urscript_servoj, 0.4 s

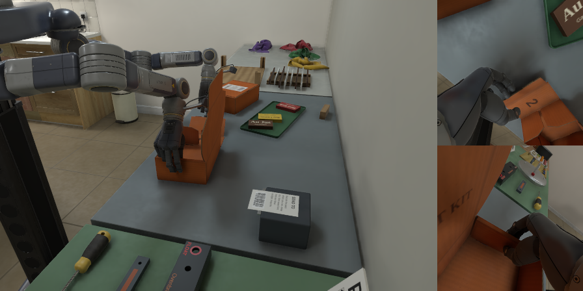R joints -2 95 -118 68 90 -104 166, 495 -91 52, 9 -7 -99, -14 -99 6, 4, tips 15 39 122, 24 58 124, 6 58 124, -10 44 55, -22 41 51. L joints 49 70 -69 52 89 -97 84, 547 284 69, -12 -89 -43, -6 -43 90, 30, tips 15 -22 124, 23 -72 126, 6 -63 123, -10 -40 66, -21 -39 59. Torso joints 574. Base. Camera 666 -838 539, -6 87 -48, 100 6 -1
servoj([-0.0306, 1.6508, -2.0654, 1.1827, 1.5731, -1.8071, 2.8994]) # right
rq_move(243) # right
set_thumb([0.015, 0.039, 0.122]) # right
set_index([0.024, 0.058, 0.124]) # right
set_middle([0.006, 0.058, 0.124]) # right
set_ring([-0.010, 0.044, 0.055]) # right
set_little([-0.022, 0.041, 0.051]) # right
servoj([0.8511, 1.2246, -1.2063, 0.9147, 1.5515, -1.6906, 1.4676]) # left
rq_move(175) # left
set_thumb([0.015, -0.022, 0.124]) # left
set_index([0.023, -0.072, 0.126]) # left
set_middle([0.006, -0.063, 0.123]) # left
set_ring([-0.010, -0.040, 0.066]) # left
set_little([-0.021, -0.039, 0.059]) # left
set_torso([0.574])
set_base([0.000, 0.000, 0.0000])

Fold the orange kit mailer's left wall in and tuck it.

servoj([-0.0380, 1.6340, -2.0743, 1.1729, 1.5667, -1.7902, 2.9072]) # right
rq_move(255) # right
set_thumb([0.017, 0.051, 0.118]) # right
set_index([0.022, 0.051, 0.122]) # right
set_middle([0.006, 0.051, 0.121]) # right
set_ring([-0.010, 0.044, 0.056]) # right
set_little([-0.021, 0.042, 0.052]) # right
servoj([0.8460, 1.2456, -1.2089, 1.0186, 1.5932, -1.6999, 1.5860]) # left
rq_move(161) # left
set_index([0.023, -0.071, 0.125]) # left
set_middle([0.007, -0.075, 0.128]) # left
set_ring([-0.010, -0.041, 0.066]) # left
set_torso([0.572])
set_base([0.000, 0.000, 0.0001])
